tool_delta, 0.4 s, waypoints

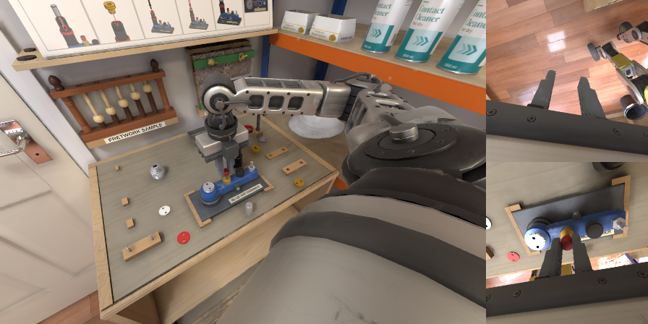R -46 366 348, 0 100 1, 84 0 54, 17. L -407 238 -138, 0 100 0, 100 0 6, 35. Base. Head -49 44. Camera 477, 0 69 72, 100 0 0

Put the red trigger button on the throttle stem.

R500500511500500500491 L500500500 B500500500
